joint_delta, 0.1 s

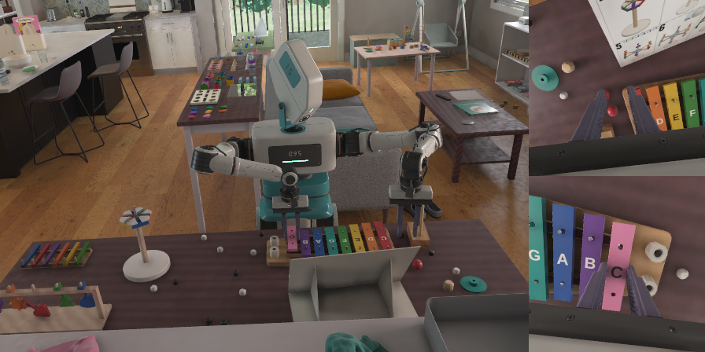R joints 110 18 -106 119 -78 72 97, 320 -30 823, 0 0 -100, -1 -100 0, 32. L joints 117 55 -107 86 105 -96 21, 495 350 934, 0 0 -100, -16 -99 0, 37. Torso joints 248. Base. Camera 1806 -52 1830, -89 -4 -45, -1 100 -7

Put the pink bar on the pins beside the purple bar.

R487496486502479488512468 B500500500
